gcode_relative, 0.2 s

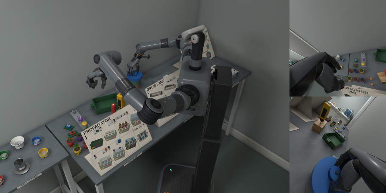R 542 -474 131, 1 0 -100, 64 77 1, 40, tips 17 11 123, 25 68 125, 6 67 124, -13 40 67. L 549 210 511, 0 0 -100, -100 -1 0, 33, tips 17 -22 124, 26 -72 125, 6 -71 124, -13 -40 67. Base. Camera 48 1256 1366, 17 -75 -64, -98 -22 -1

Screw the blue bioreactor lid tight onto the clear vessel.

T1 G91 G1 X0.0 Y0.0 Z0.0 A0.0 B0.0 C0.0 S36.9
T1 M100 (index) 0.7 4.7 -0.5
T1 M100 (middle) 0.0 -2.4 0.0
T2 G91 G1 X0.0 Y0.0 Z0.0 A0.0 B0.0 C0.0 S32.8
